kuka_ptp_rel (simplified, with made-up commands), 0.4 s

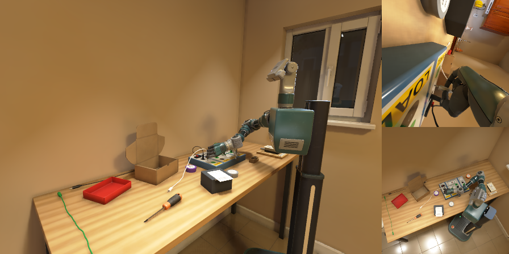R joints 53 63 -89 137 -20 -46 11, 472 -83 76, 90 -14 -40, 16 99 2, 0, tips 17 36 105, 18 58 107, 6 46 62, -10 43 56, -22 42 51. Torso joints 673. Base. Camera 276 1065 453, 25 -95 -16, -97 -26 2

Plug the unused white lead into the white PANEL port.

PTP_REL {A1 2.11, A2 0.73, A3 0.63, A4 2.05, A5 3.75, A6 -0.98, A7 -1.86}
GRIP(0.0)
SET_thumb({thumb_x -0.3, thumb_y -0.5, thumb_z 0.2})
SET_index({index_x 0.0, index_y 0.5, index_z 0.6})
